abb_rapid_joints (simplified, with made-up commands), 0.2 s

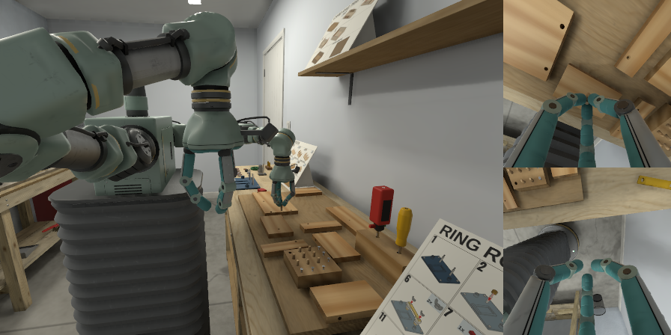R joints 23 102 10 129 -111 137 -63, 251 -419 315, 0 0 -100, -59 -81 0, 16, tips 0 -16 147, 14 8 146, -14 8 146. L joints 90 20 -91 95 -125 107 13, 500 51 119, 0 0 -100, 88 -47 0, 4, tips 0 10 147, 9 -5 147, -9 -5 147. Torso joints 404. Base. Camera 251 -808 462, 15 96 -22, 99 -16 -1
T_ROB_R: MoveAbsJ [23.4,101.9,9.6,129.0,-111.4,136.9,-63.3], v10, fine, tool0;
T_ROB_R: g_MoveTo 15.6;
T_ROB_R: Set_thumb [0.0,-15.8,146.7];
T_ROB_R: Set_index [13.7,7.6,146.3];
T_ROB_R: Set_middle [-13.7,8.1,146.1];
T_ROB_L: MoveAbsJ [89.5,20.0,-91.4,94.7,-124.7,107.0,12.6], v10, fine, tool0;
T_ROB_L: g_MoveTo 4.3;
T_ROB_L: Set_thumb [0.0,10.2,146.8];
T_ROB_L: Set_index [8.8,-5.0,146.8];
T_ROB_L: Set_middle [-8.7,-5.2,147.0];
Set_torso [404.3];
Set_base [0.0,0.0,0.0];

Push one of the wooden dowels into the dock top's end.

T_ROB_R: MoveAbsJ [23.4,101.9,9.5,129.0,-111.5,136.9,-63.3], v10, fine, tool0;
T_ROB_R: g_MoveTo 15.9;
T_ROB_R: Set_thumb [0.0,-15.8,146.4];
T_ROB_R: Set_index [14.1,7.5,146.2];
T_ROB_R: Set_middle [-14.0,8.4,146.2];
T_ROB_L: MoveAbsJ [90.2,29.3,-92.8,96.9,-123.5,105.6,6.1], v300, fine, tool0;
T_ROB_L: g_MoveTo 0.0;
T_ROB_L: Set_thumb [0.0,8.5,146.1];
T_ROB_L: Set_index [6.0,-3.0,145.2];
T_ROB_L: Set_middle [-5.2,-3.4,145.5];
Set_base [0.0,0.1,0.0];
